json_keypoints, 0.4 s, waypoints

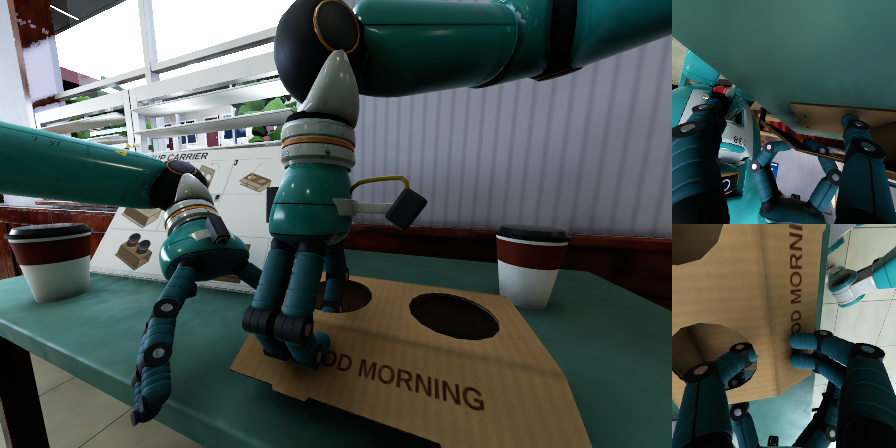R 352 -45 40, -8 5 -100, -83 55 9, 17, tips 0 -21 134, 12 13 129, -12 13 129. L 386 14 26, -64 -44 -63, 64 -75 -12, 126, tips 0 74 146, 12 -74 147, -12 -74 147. Base. Camera 178 -22 168, 96 -23 -14, -23 -97 0
{"right": {"points": [361.1, -50.3, 159.4, 367.1, -54.9, 38.2, 336.4, -34.4, 41.6], "thumb": [0.0, -21.2, 133.7], "index": [11.5, 13.1, 128.7], "middle": [-11.5, 12.8, 128.6]}, "left": {"points": [462.5, 66.8, 101.7, 433.2, -41.1, 16.6, 339.0, 69.1, 34.7], "thumb": [0.0, 74.4, 146.2], "index": [11.5, -74.0, 146.6], "middle": [-11.5, -74.0, 146.6]}, "base": [0.0, 0.0, 0.000]}

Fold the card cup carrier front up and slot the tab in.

{"right": {"points": [338.3, -33.5, 158.5, 368.7, -53.9, 43.8, 351.8, -42.8, 39.2], "thumb": [0.0, -9.0, 122.2], "index": [11.5, 15.7, 132.6], "middle": [-11.5, 13.8, 132.6]}, "left": {"points": [462.6, 65.1, 93.4, 427.6, -35.4, 5.2, 339.8, 67.2, 29.8], "thumb": [0.0, 69.5, 147.2]}, "base": [0.0, 0.2, 0.000]}
